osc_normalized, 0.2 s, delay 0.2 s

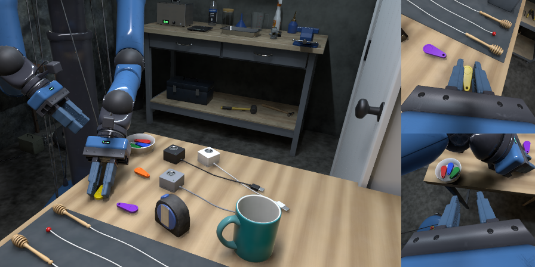R 529 -63 93, 36 62 -69, 87 -50 0, 36. L 737 -59 19, 68 -40 -61, -50 -86 0, 21. Camera 1348 -133 462, -79 41 -45, 44 90 5

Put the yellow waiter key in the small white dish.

[0.000, 0.000, 0.000, 0.000, 0.000, 0.000, 0.23, -0.012, 0.014, 0.087, 0.000, 0.000, 0.000, 0.78]
